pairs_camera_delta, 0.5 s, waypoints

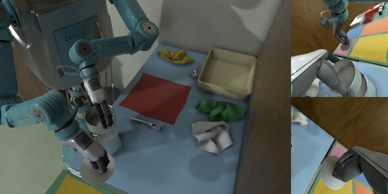R -143 198 659, 0 72 70, 82 40 -41, 16, tips 15 30 124, 20 63 125, 4 60 125. L -160 65 776, 1 79 61, -58 -49 65, 96, tips 15 13 123, 21 -101 126, 4 -101 126. Base. Camera 1582, 0 -72 -70

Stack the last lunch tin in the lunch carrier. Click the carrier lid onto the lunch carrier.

R: position x=+0 y=-1 z=-1 grip=-15 thumb thumb_x=+1 thumb_y=+17 thumb_z=-5 index index_x=+0 index_y=-11 index_z=-4 middle middle_x=+0 middle_y=-5 middle_z=-2 | L: position x=+0 y=+9 z=+9 grip=-12 thumb thumb_x=+0 thumb_y=-19 thumb_z=+4 index index_x=+0 index_y=+4 index_z=+1 middle middle_x=+0 middle_y=+9 middle_z=+0
